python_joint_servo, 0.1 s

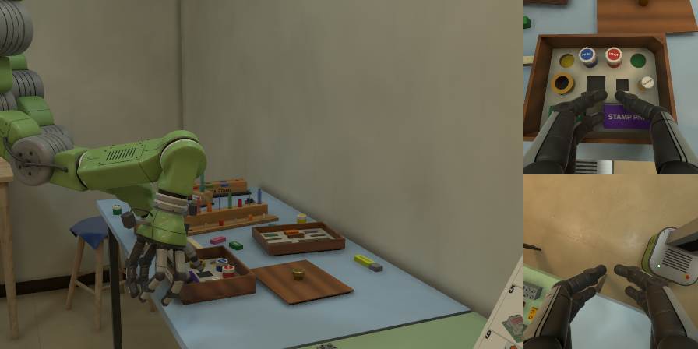R joints 43 -16 62 56 35 -140 -106, 302 -506 128, -31 -13 -94, -39 92 0, 10, tips 18 -13 147, 18 13 147, -18 29 147, -18 -31 147. L joints -59 27 3 57 127 88 -53, 464 -218 46, 50 3 -86, -1 -100 -4, 10, tips 18 13 147, 18 -13 147, -18 -16 146, -18 70 145. Torso joints 767. Base. Camera 90 -1535 572, 38 90 -21, 92 -39 1
right.servo_j([0.742, -0.281, 1.077, 0.977, 0.607, -2.441, -1.859])
right.gripper.move(0.010)
right.move_thumb(0.018, -0.013, 0.147)
right.move_index(0.018, 0.013, 0.147)
right.move_middle(-0.018, 0.029, 0.147)
right.move_ring(-0.018, -0.031, 0.147)
left.servo_j([-1.024, 0.470, 0.057, 0.993, 2.210, 1.534, -0.930])
left.gripper.move(0.010)
left.move_thumb(0.018, 0.013, 0.147)
left.move_index(0.018, -0.013, 0.147)
left.move_middle(-0.018, -0.016, 0.146)
left.move_ring(-0.018, 0.070, 0.145)
torso.move(0.767)
base.move(0.000, 0.000, 0.000)

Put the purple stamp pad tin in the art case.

right.servo_j([0.743, -0.280, 1.076, 0.976, 0.607, -2.440, -1.859])
left.servo_j([-1.009, 0.479, 0.056, 0.983, 2.247, 1.530, -0.947])
left.move_index(0.018, -0.014, 0.147)
left.move_middle(-0.018, -0.017, 0.148)
left.move_ring(-0.018, 0.062, 0.148)
